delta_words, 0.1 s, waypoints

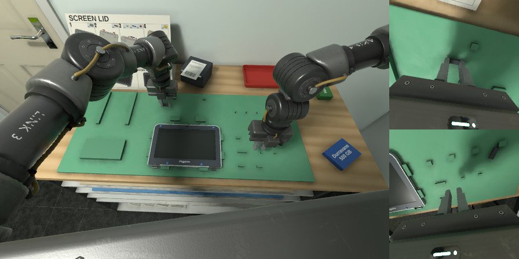R 218 548 279, 0 100 0, 100 0 -4, 14. L -123 604 511, -1 100 0, 100 1 -6, 23. Base. Head -7 58. Camera 631, 0 85 53, 100 0 0

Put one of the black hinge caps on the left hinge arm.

R near 1 L up 25 near 5 close 9 B500500500 E501500
